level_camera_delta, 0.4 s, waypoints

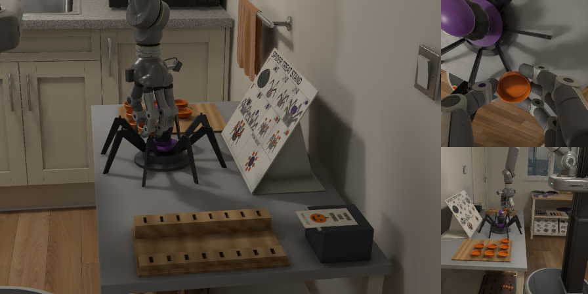R -159 634 1729, 1 100 -4, 66 -4 -75, 50, tips 0 -38 175, 30 15 177, 0 35 178, -30 20 178. Base. Camera 781, 1 37 93, 100 -3 0

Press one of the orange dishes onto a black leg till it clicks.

R501508501500500500485t500521495i500493498m500486497r500486495 B500500500
